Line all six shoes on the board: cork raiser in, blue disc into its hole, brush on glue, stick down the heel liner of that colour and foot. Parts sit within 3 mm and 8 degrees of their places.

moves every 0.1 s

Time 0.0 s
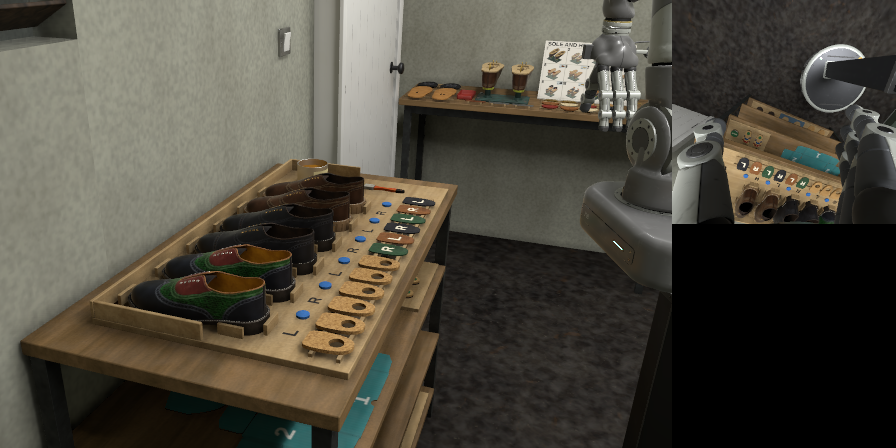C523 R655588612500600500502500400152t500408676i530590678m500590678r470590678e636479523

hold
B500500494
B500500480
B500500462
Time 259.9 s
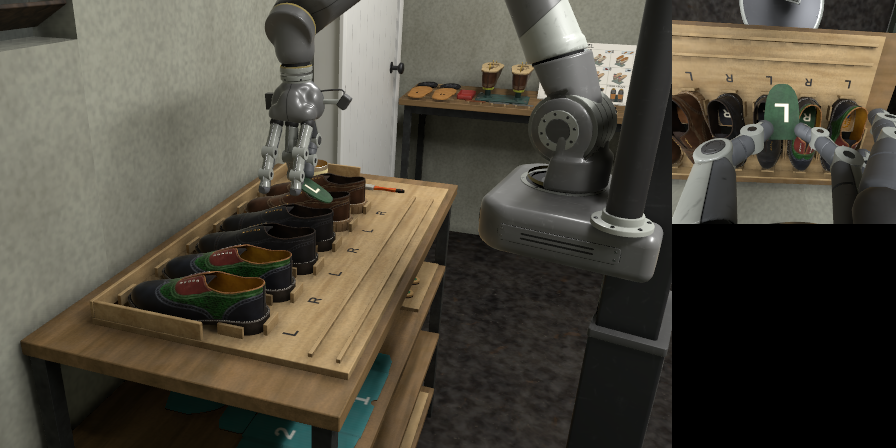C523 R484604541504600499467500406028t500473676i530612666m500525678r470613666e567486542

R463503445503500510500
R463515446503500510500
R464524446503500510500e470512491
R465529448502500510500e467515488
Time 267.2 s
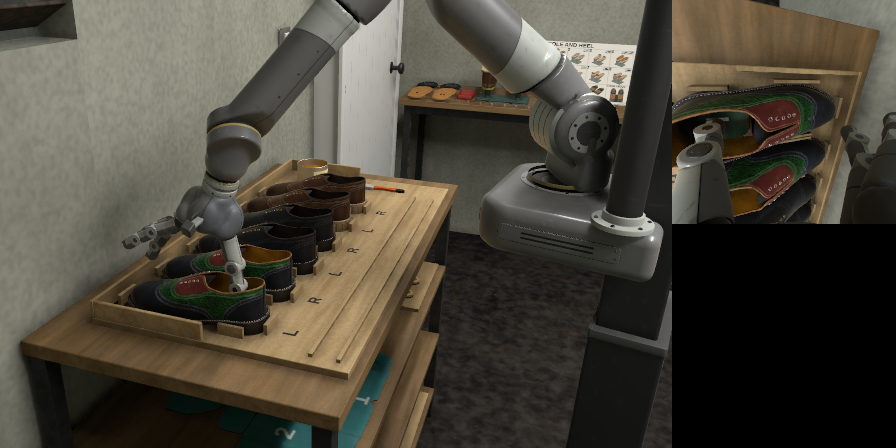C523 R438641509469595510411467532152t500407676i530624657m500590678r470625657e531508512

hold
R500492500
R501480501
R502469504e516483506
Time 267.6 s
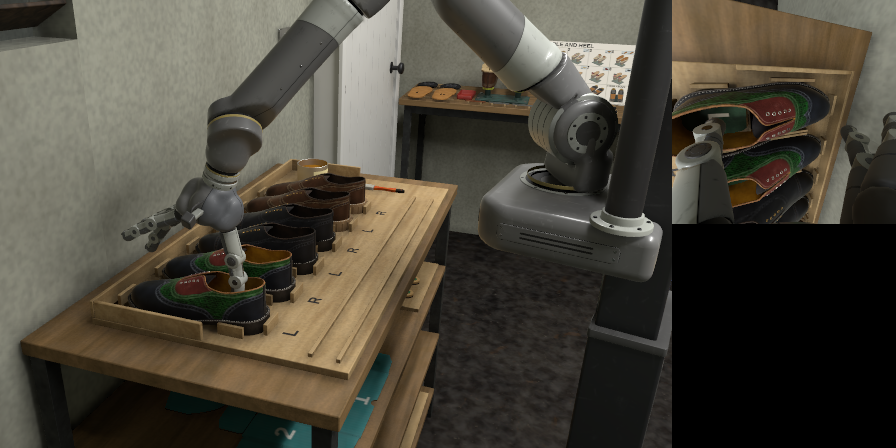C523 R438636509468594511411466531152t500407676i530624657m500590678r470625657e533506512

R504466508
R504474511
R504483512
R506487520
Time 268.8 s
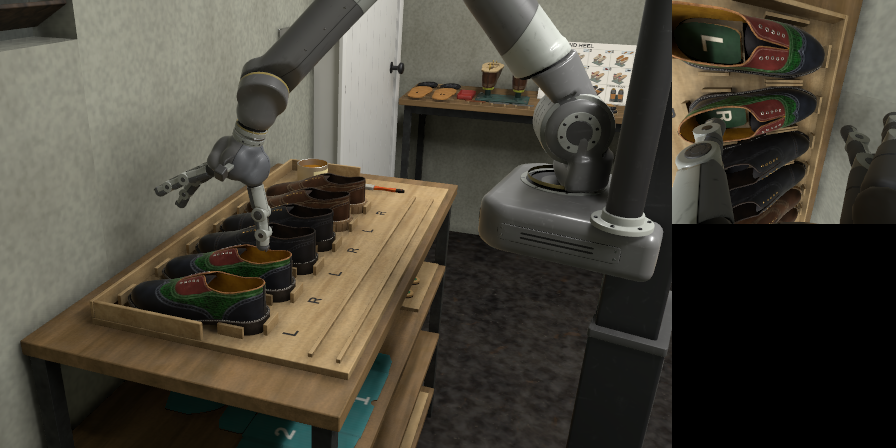C523 R448627535467594511411466531152t500407676i530624657m500590678r470625657e544496526

R504525513
R502528508
R501528502
R500521499
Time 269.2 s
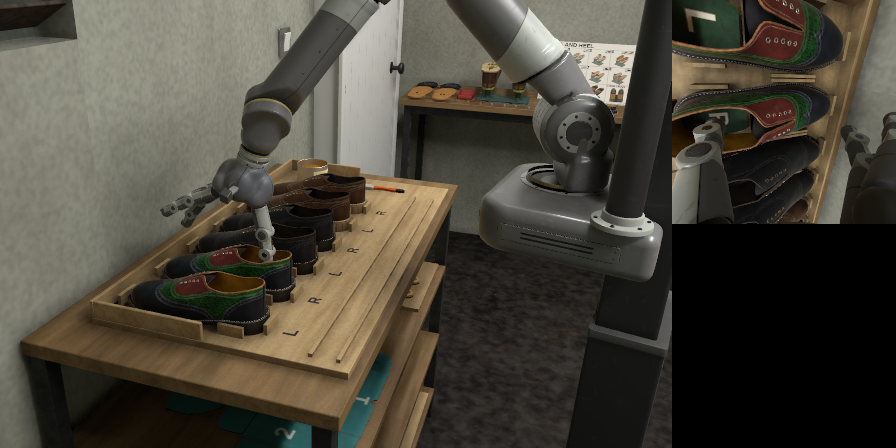C523 R449639538468594511411466531152t500407676i530624657m500590678r470625657e539500528

R500512500
R500508501
R500506501
hold
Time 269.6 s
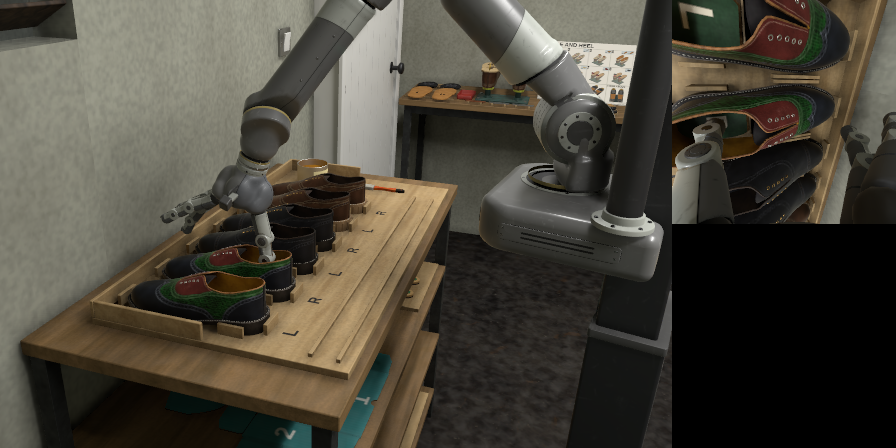C523 R448641538468594511411466531152t500407676i530624657m500590678r470625657e536502528

R500505500
hold
hold
hold
R501492500
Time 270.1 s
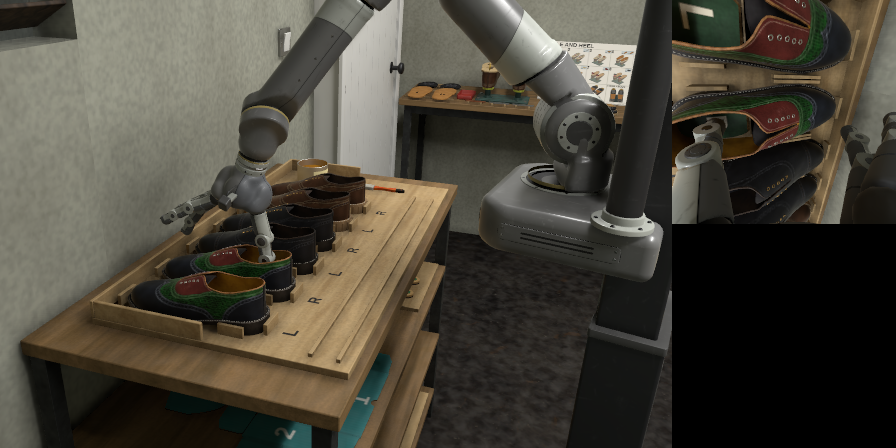C523 R448641538469595511411468531152t500407676i530624657m500590678r470625657e536503528

R502479501
R502467505500500501500
R504464512500500498500
R507470526499500495500
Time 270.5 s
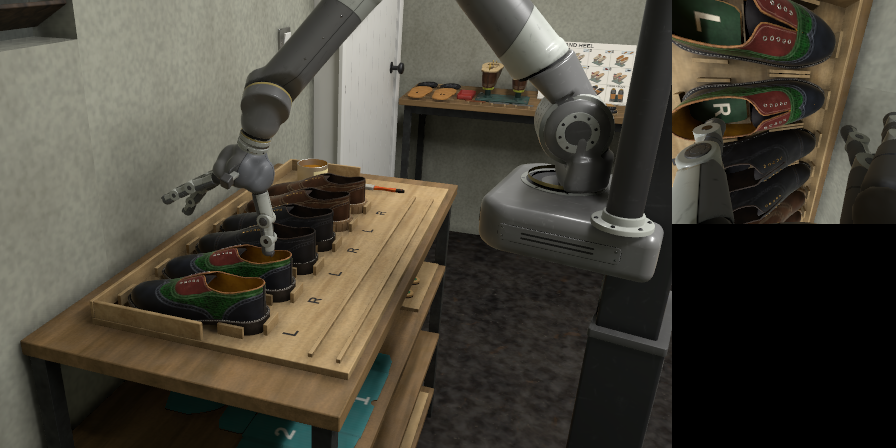C523 R450629540469595511411468531152t500407676i530624657m500590678r470625657e543497530

R510481537497500493500
R512499544496500492500
R512515546497500492500
R513525541497501492500
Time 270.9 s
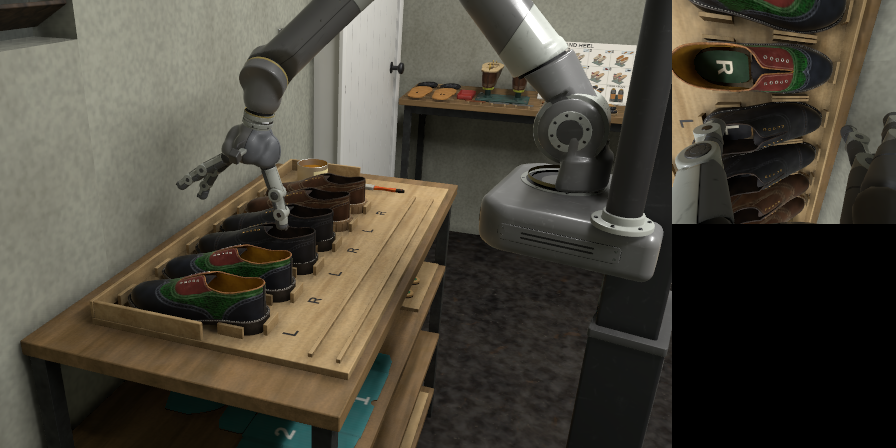C523 R455628558480598507408479532152t500407676i530624657m500590678r470625657e545499542

R514528532498501493500
R514529517499500496500
R513528503
R510523498
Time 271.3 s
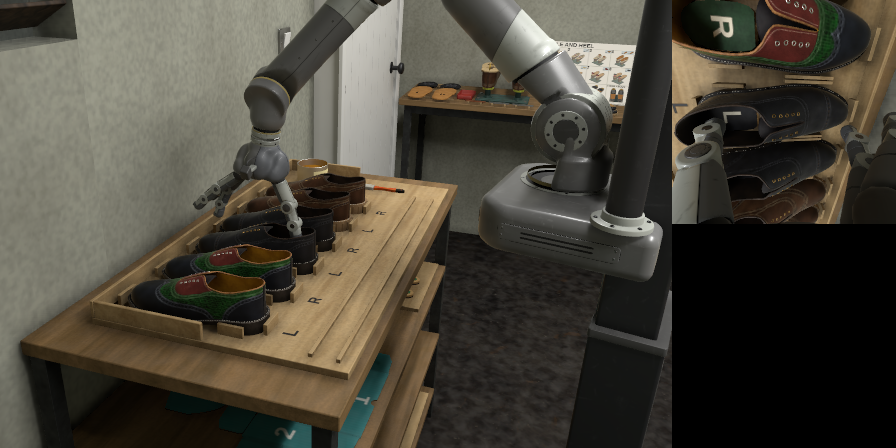C523 R461640566487599504407486533152t500407676i530624657m500590678r470625657e541505549

R506516498
R502509500
hold
hold
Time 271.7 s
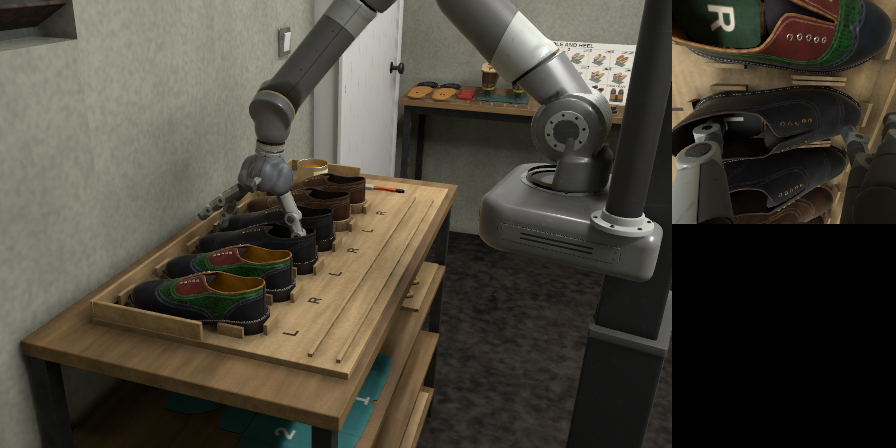C523 R462645566487599505407486533152t500407676i530624657m500590678r470625657e540506549

hold
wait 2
R500501500
R500502500
R500503500
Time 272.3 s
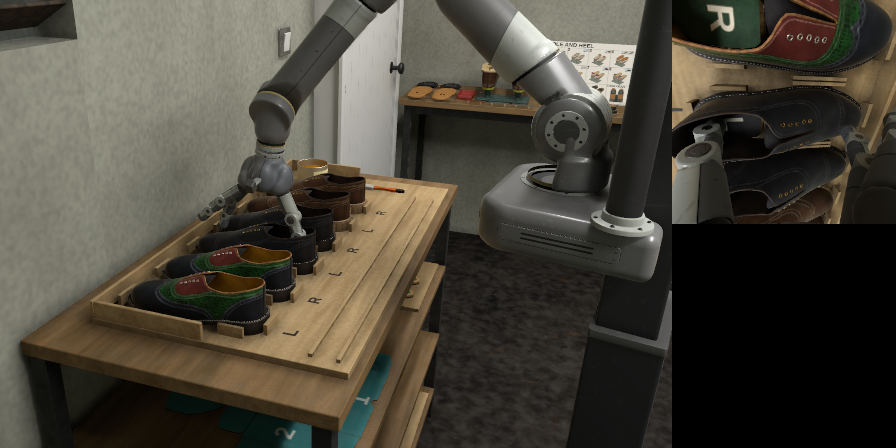C523 R462645566487599505407486533152t500407676i530624657m500590678r470625657e539506549

R500502499
R499501499
hold
hold
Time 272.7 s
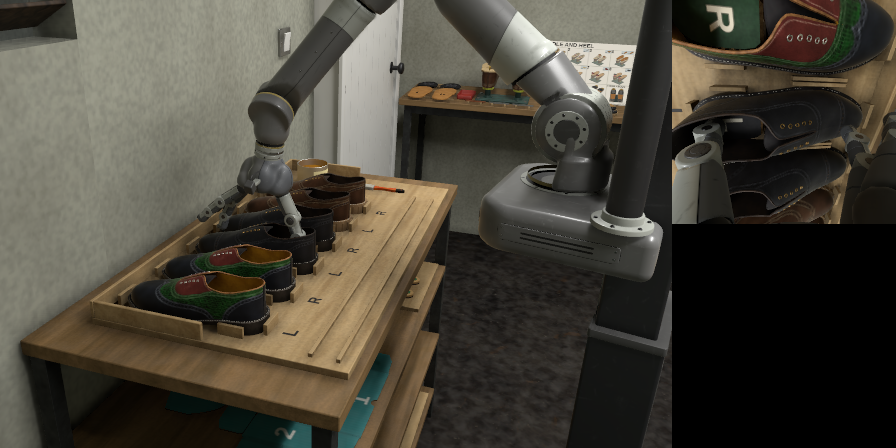C523 R462646566487599505406486533152t500407676i530624657m500590678r470625657e539507549

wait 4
R499501499
R498501499
hold
R499500500
Rt500501501
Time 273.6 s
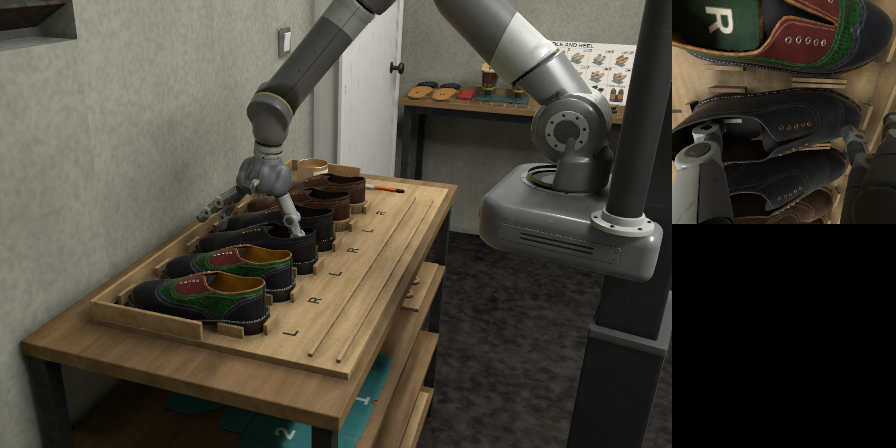C523 R462646566487599505406487533152t500407675i530624657m500590678r470625657e539507549

hold
hold
R499501500t500502501
R498501500
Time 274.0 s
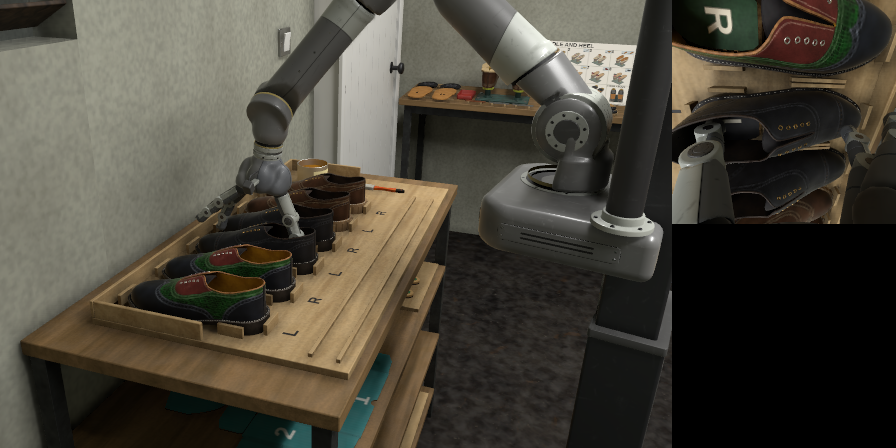C523 R461646566487599505406487533152t500406676i530624657m500590678r470625657e539507549

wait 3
Rt500503501
hold
hold
R499500501
R498500501
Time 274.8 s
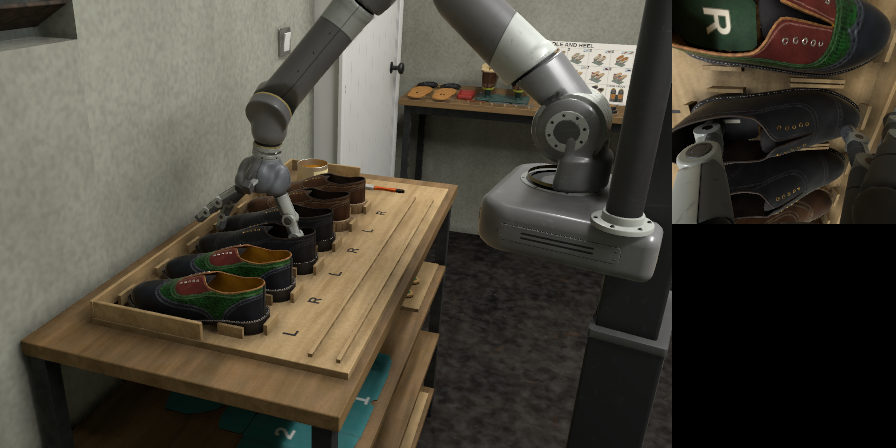C523 R461646566487599505407486533152t500407676i530624657m500590678r470625657e538507549

hold
hold
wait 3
R498490501
R496479502
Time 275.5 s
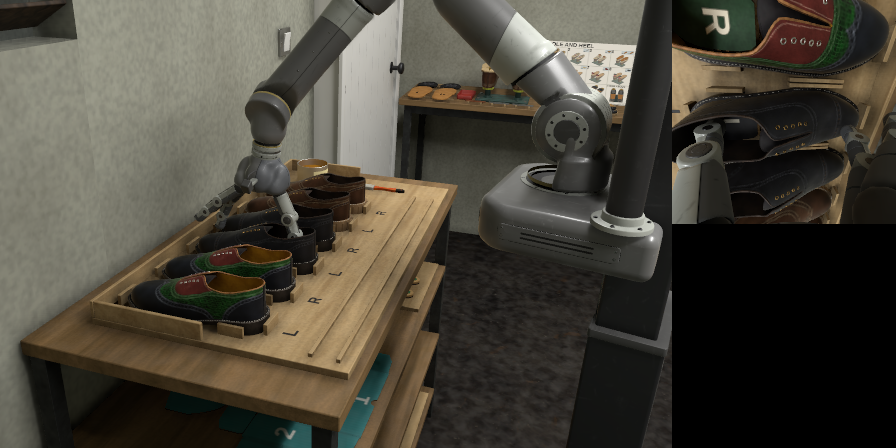C523 R460644566487599505407486533152t500408676i530624657m500590678r470625657e539507549

R494473504t500501500
R493474505500500501500t500499499e510492502
R495481504501500502500e509492502
R499488502501500503500e508493499
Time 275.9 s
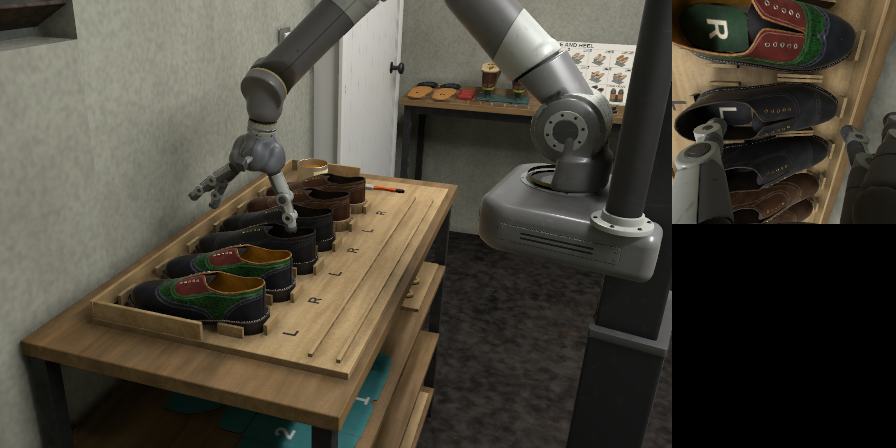C523 R458634568485599505407484533152t500408676i530624657m500590678r470625657e543503549

Rt500499500
hold
hold
R500500500
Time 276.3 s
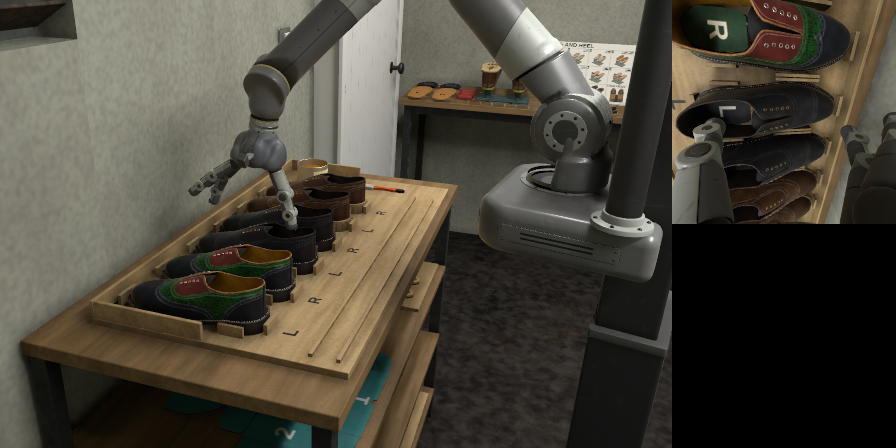C523 R458633568484598506407483533152t500407676i530624657m500590678r470625657e544502549

hold
hold
hold
R504508499500500499500
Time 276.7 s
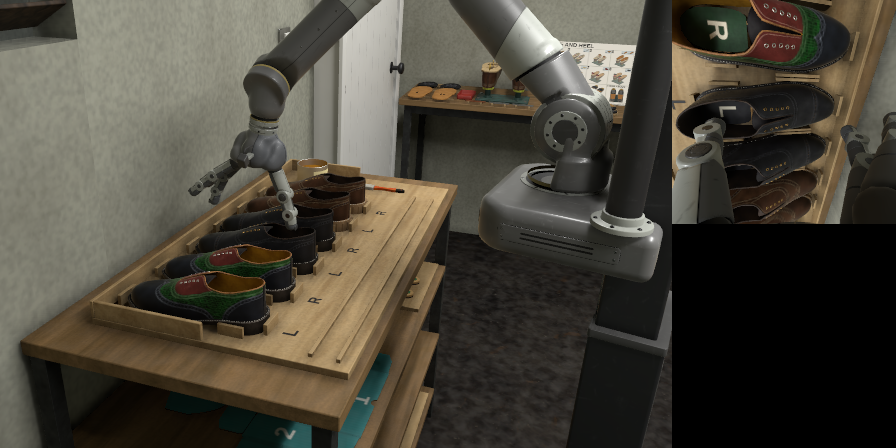C523 R458633567484598506407483533152t500407676i530624657m500590678r470625657e544502549

R508517497499500498500
R509522496499500498500
R508522497499500498500
R506519497
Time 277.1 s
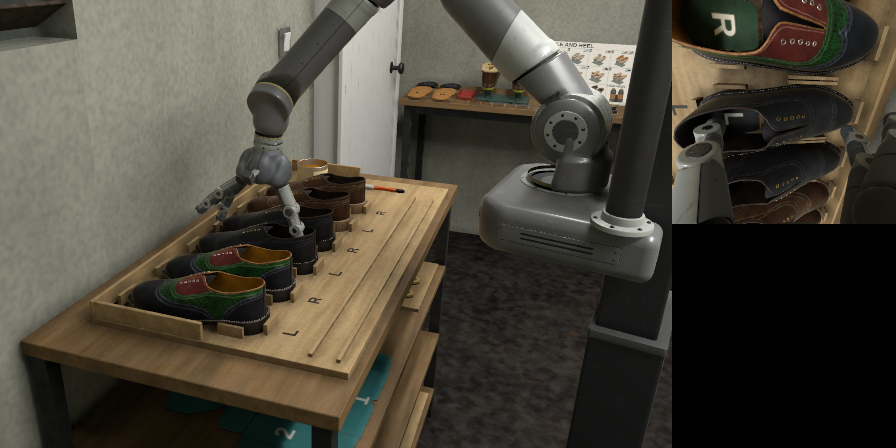C523 R462642566487599504407486533152t500407676i530624657m500590678r470625657e541505550

R503514499
R502507499
hold
R500499500
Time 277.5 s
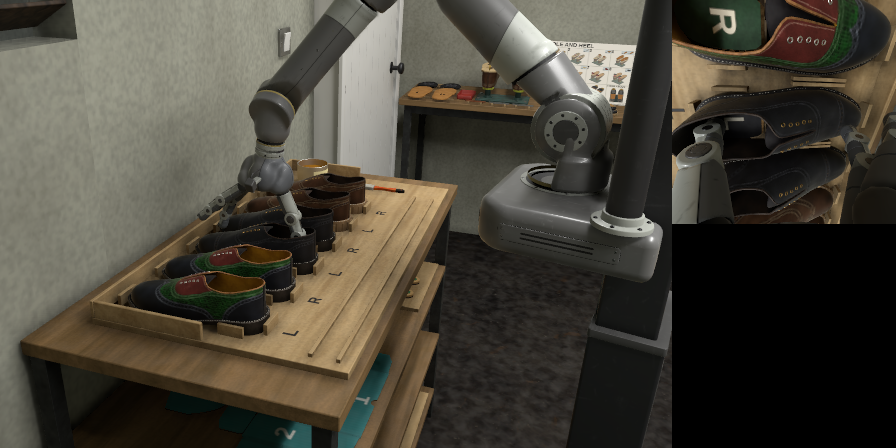C523 R462645566487599504407486533152t500407676i530624657m500590678r470625657e540506550

hold
hold
R500501500
R500502500
R500503500
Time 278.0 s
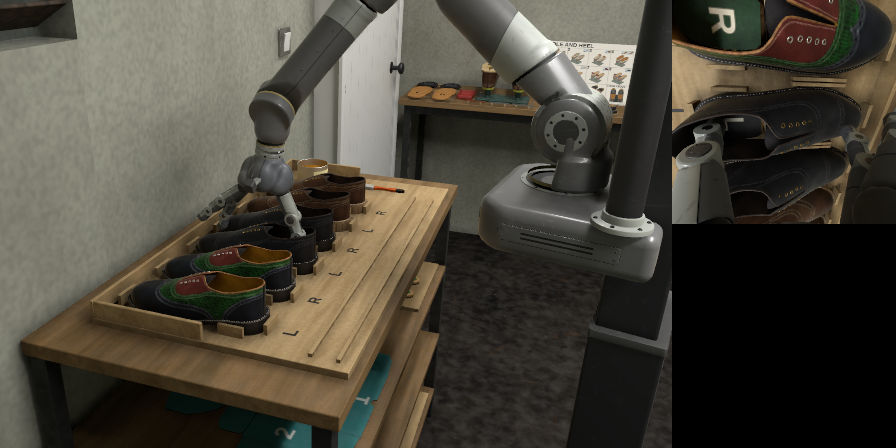C523 R462645566487599504407486533152t500407676i530624657m500590678r470625657e540506550

hold
R499501501
hold
hold
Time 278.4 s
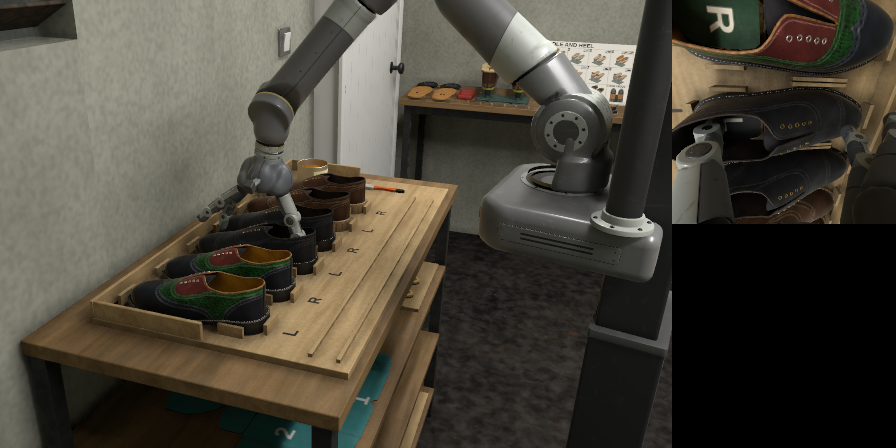C523 R462646566487599504407487533152t500407676i530624657m500590678r470625657e539507550

hold
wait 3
R499500500
R498500500
hold
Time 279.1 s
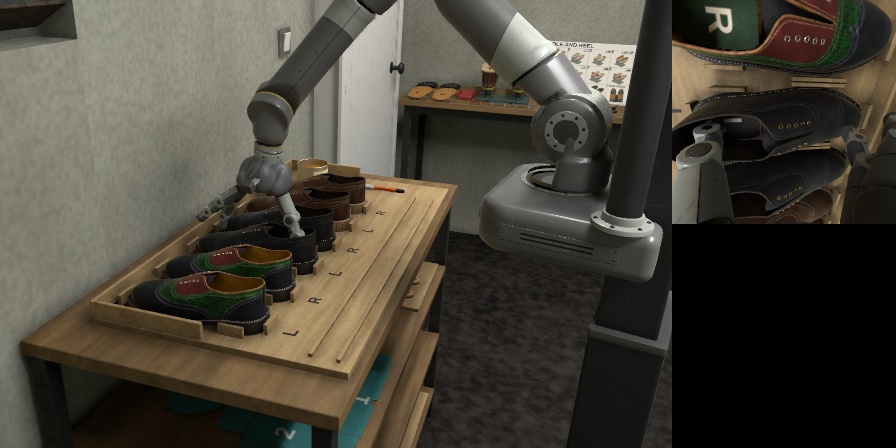C523 R462646566487599504407487533152t500407676i530624657m500590678r470625657e539507550

hold
Rt500501501
hold
hold
R497489501
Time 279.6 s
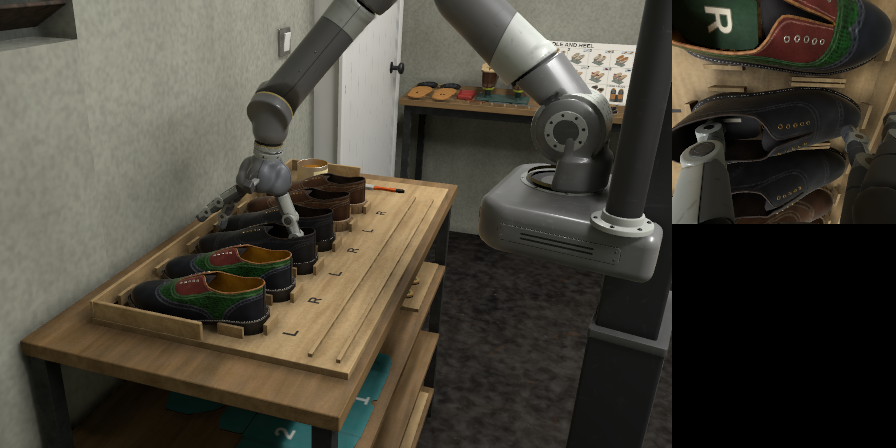C523 R461645566487599504406487533152t500407676i530624657m500590678r470625657e539507550

R494477502501500501500t500502500
R493469503502500505500t500501500
R494469503503500509500t500499499
R498479502504500512500
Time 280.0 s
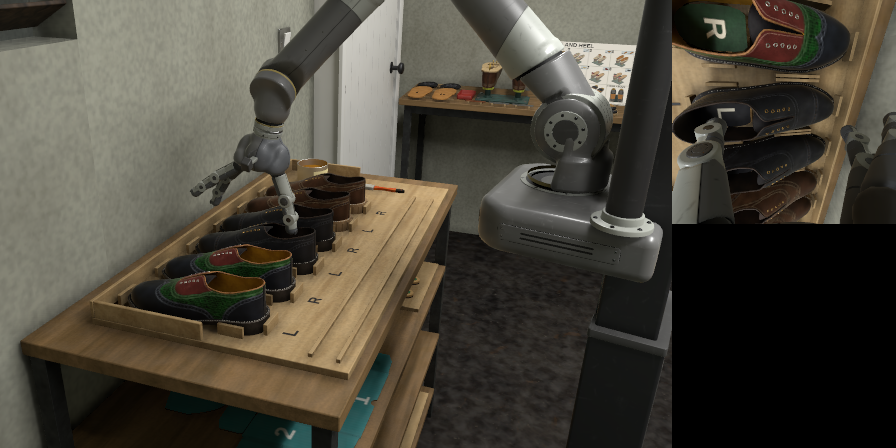C523 R458633567478597508408476532152t500408676i530624657m500590678r470625657e545501548

R502493499505500513500
R503511498503500509500
R501523499
R500523501
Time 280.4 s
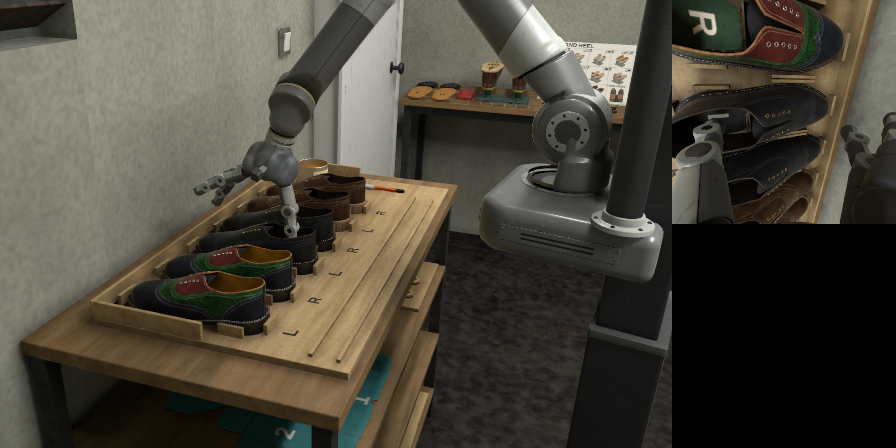C523 R459638567468594511411466531152t500407676i530624657m500590678r470625657e546499545

R499514501
R500508500
R500506500
hold
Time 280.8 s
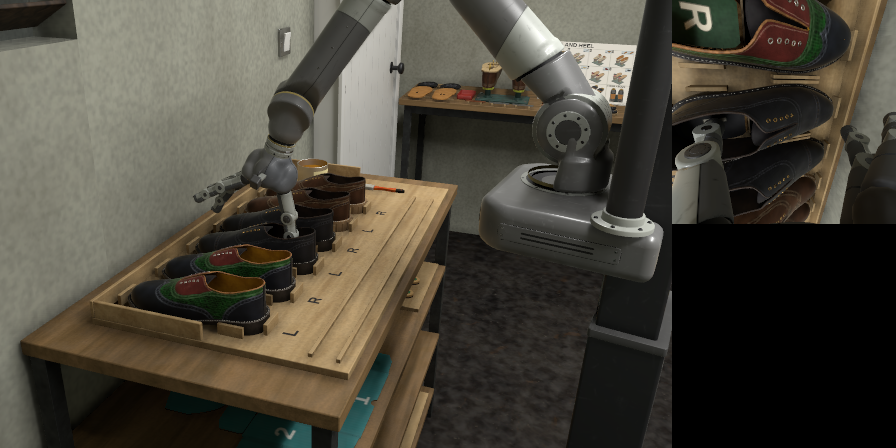C523 R459641567468594511411467531152t500407675i530624657m500590678r470625657e544501545

R500504500
hold
Rt500501501
hold
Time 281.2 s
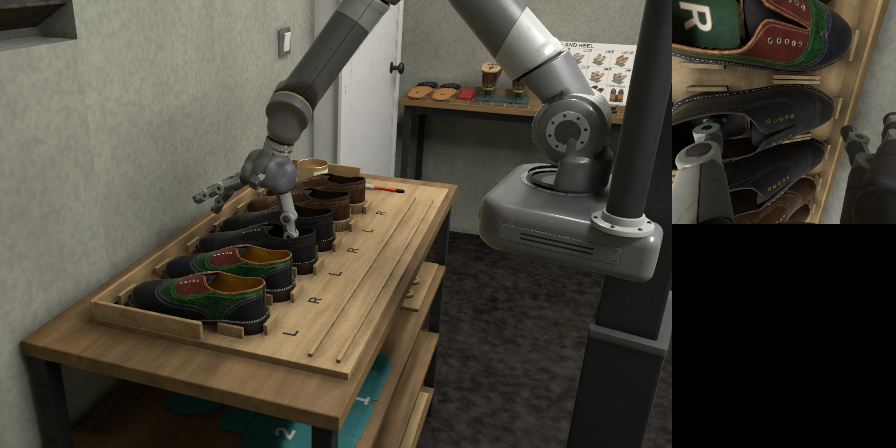C523 R458641567469594511411467531152t500407676i530624657m500590678r470625657e543501546

hold
R502491500
R503478500t500501500
R507468498501500502500
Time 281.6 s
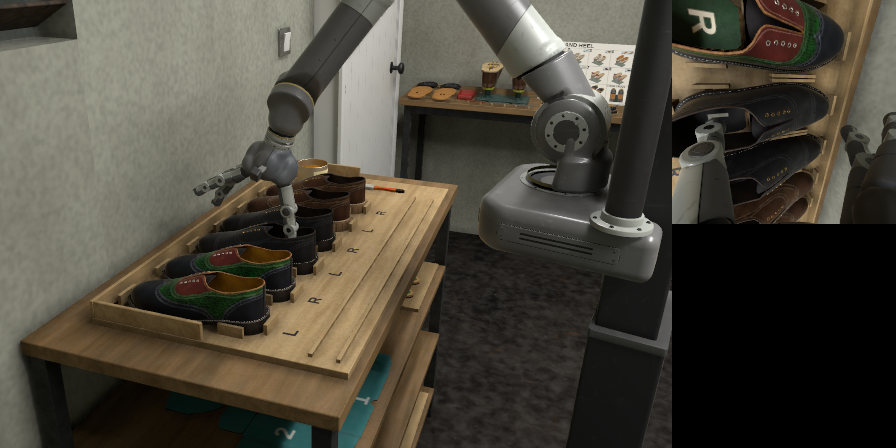C523 R459635567468594511411466531152t500408676i530624657m500590678r470625657e546499545

R511467496
R513475495500500501500
R514484495t500499500
R520490493500500501500
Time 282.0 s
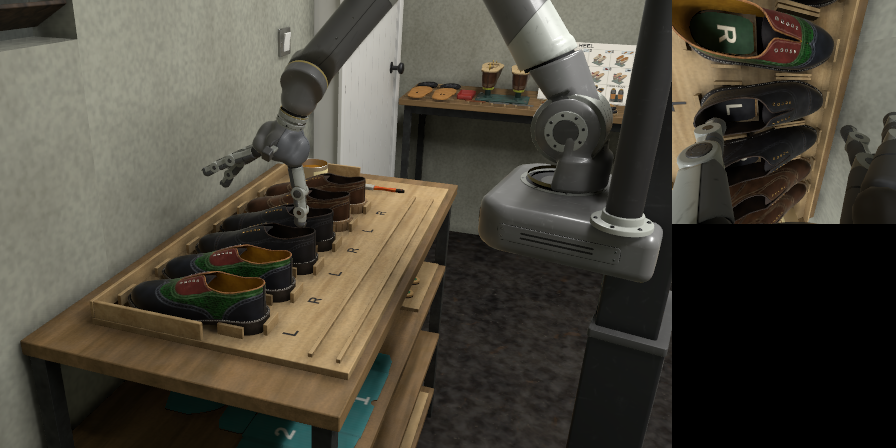C523 R465625565466593512412464531152t500407676i530624657m500590678r470625657e556491542

R525493492
R525499492501500501500
R519507493
R512518495500500500500
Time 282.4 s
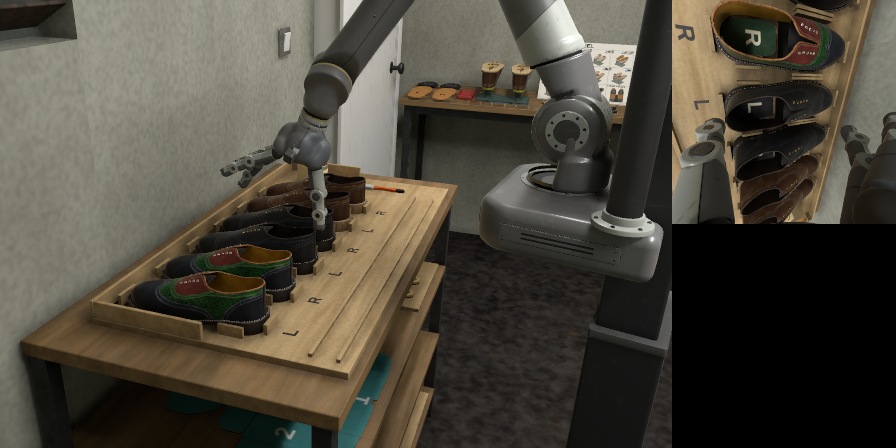C523 R475626561465593513413462531152t500407676i530624657m500590678r470625657e562487538

R507526498
R503525499
R500518500
R499511501
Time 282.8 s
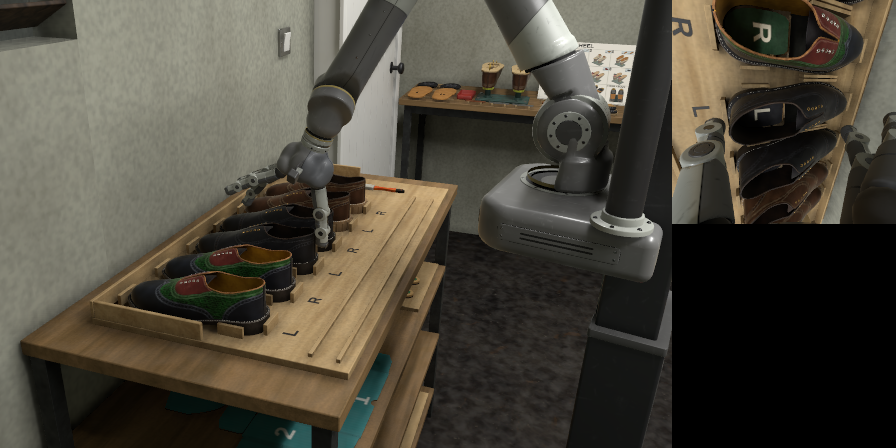C523 R476636561465593512412463531152t500407676i530624657m500590678r470625657e556490538

R498506501
hold
hold
hold
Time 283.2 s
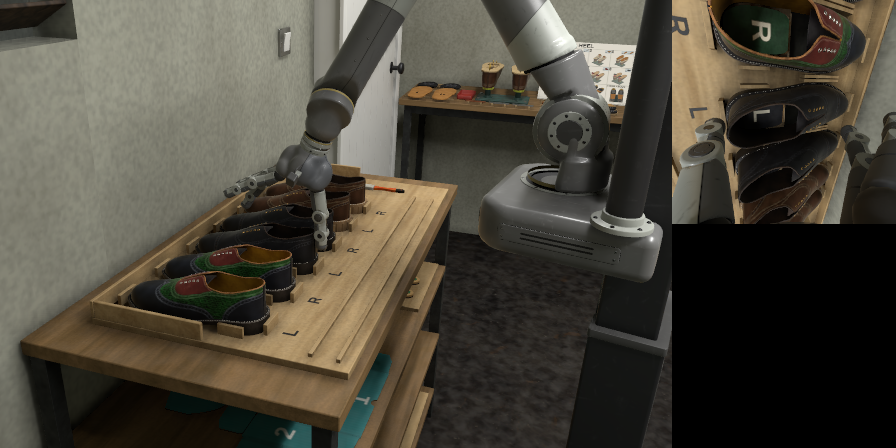C523 R475637561465593512412463531152t500407676i530624657m500590678r470625657e554491538

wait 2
R499500500
hold
R498500501
hold
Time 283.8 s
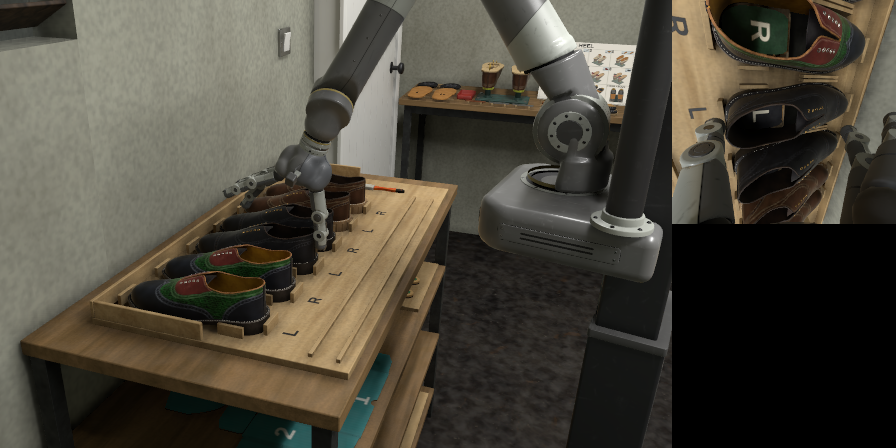C523 R475637561465593512412463531152t500407676i530624657m500590678r470625657e554491538

hold
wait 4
R499500500t500501499
hold
hold
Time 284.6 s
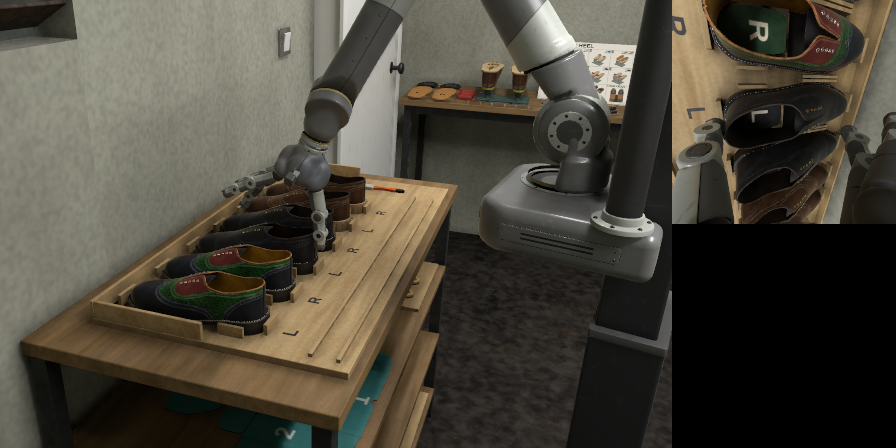C523 R475637561465593512412463531152t500408676i530624657m500590678r470625657e554491538

hold
hold
Rt500500501
hold
hold
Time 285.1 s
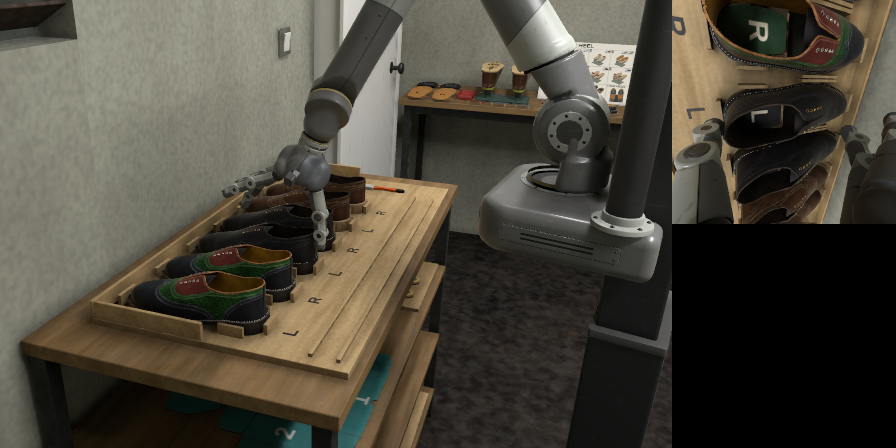C523 R474637561465593512412463531152t500407675i530624657m500590678r470625657e554491538

hold
R499500501
hold
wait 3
Rt500502501
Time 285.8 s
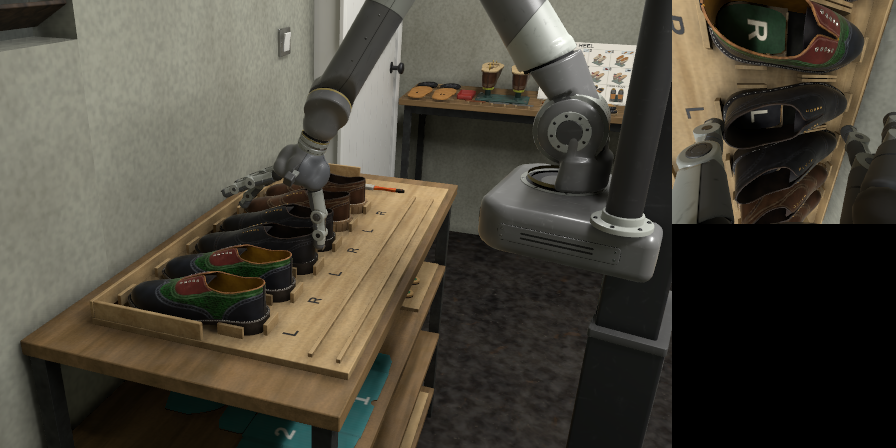C523 R474637562465593512412463531152t500407676i530624657m500590678r470625657e554492538

hold
hold
hold
R499500500
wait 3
Rt500501500
hold
hold
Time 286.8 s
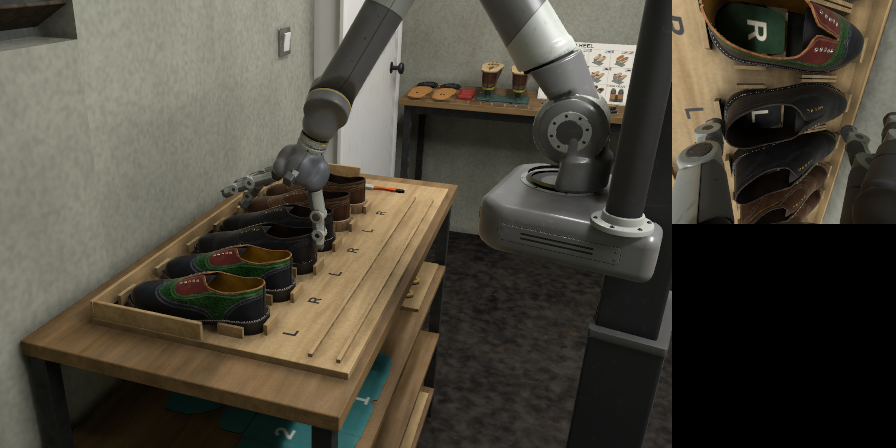C523 R474637562465593512412463531152t500408676i530624657m500590678r470625657e553492538

R503490499
R504480498
R501473499t500499500
R496472502499500498500
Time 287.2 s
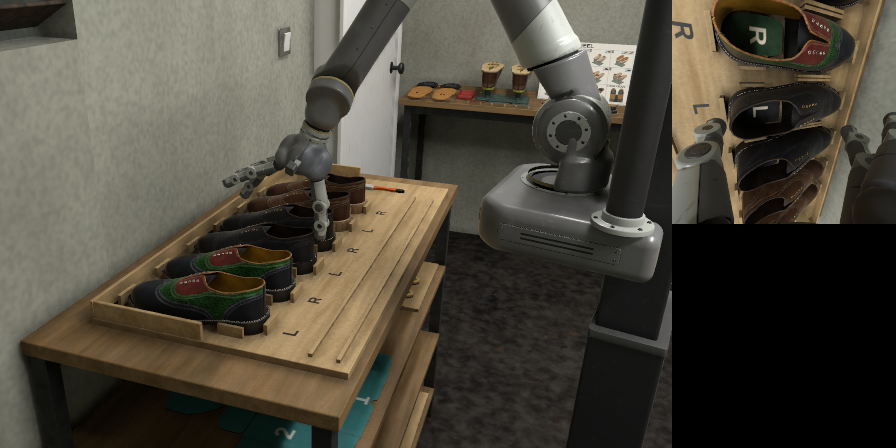C523 R475629561465593513413463531152t500408676i530624657m500590678r470625657e559488538

R490480504498500496500
R486491506498500494500
R478505508497500492500
R470515510496500490500
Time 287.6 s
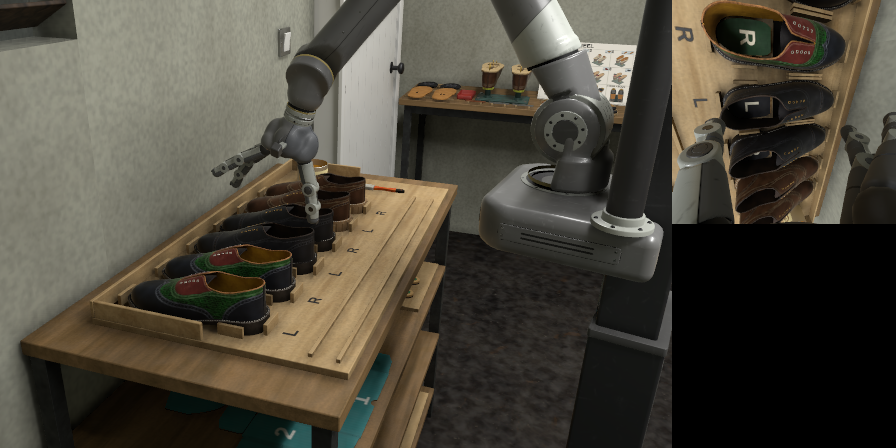C523 R469625563473596509410471532152t500407676i530624657m500590678r470625657e557490542

R470525511496500489500
R477530509497500490500
R492531503498500494500e476524513
R505528497e489513508
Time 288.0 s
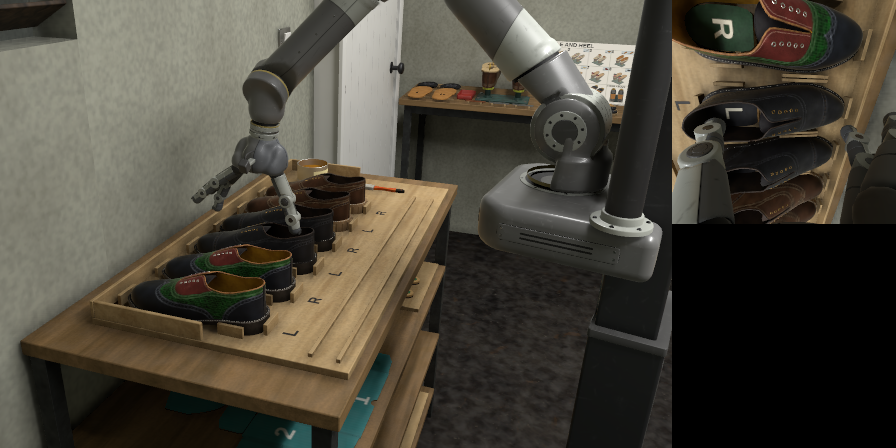C523 R460637567488599504406487533152t500407676i530624657m500590678r470625657e542504550

R509522497
R506516498
R502509499
hold
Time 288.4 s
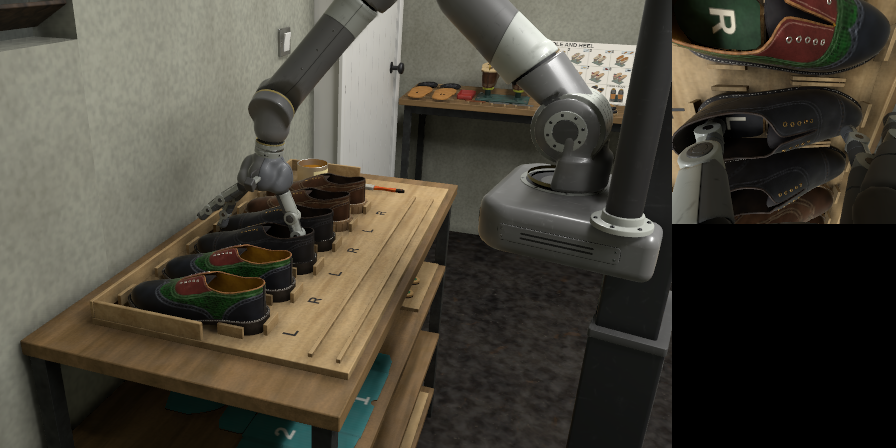C523 R462645566487599504407486533152t500407676i530624657m500590678r470625657e540506551

hold
hold
R500500500
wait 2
R500501500
